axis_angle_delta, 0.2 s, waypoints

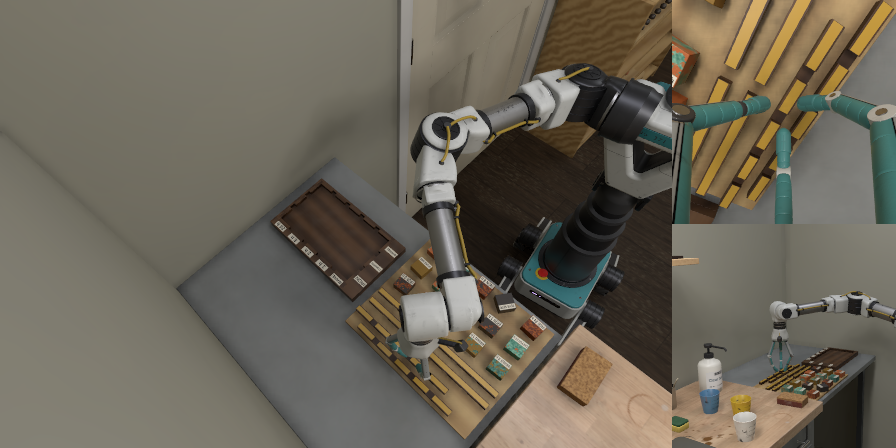R 721 -201 52, 0 0 -100, 99 -15 0, 31, tips 0 -22 200, 19 10 199, -19 10 199. Base. Camera 965 -90 1145, -33 -37 -87, -61 79 -11

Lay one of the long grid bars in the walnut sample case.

position: 0.8 0.9 0.0; index: 0.0 0.1 0.1; middle: 0.0 0.0 0.0
base: 0.0 0.0 0.0
